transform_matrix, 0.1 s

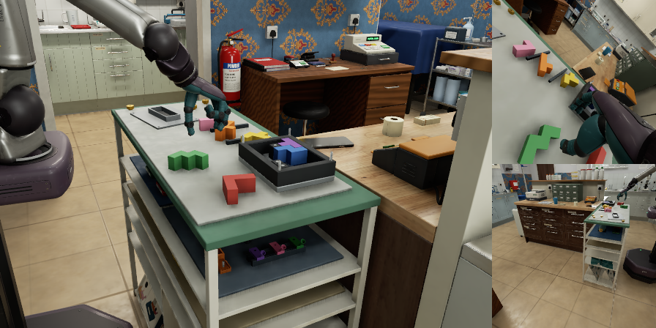R 473 -86 972, -1 -2 -100, 95 30 -1, 61, tips 15 9 124, 24 85 126, 6 85 125, -10 40 66, -21 39 59. Base. Camera 236 -1030 1294, 32 86 -40, 94 -34 2
matrix: -0.297 0.955 -0.009 0.473 0.955 0.296 -0.016 -0.086 -0.013 -0.014 -1.000 0.972; gripper: 0.061; thumb: 0.015 0.009 0.124; index: 0.024 0.085 0.126; middle: 0.006 0.085 0.125; ring: -0.010 0.040 0.066; little: -0.021 0.039 0.059
base: 0.000 0.000 0.000

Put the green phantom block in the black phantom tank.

matrix: -0.524 0.851 0.000 0.444 0.851 0.524 0.001 -0.082 0.001 0.000 -1.000 0.954; index: 0.023 0.084 0.126
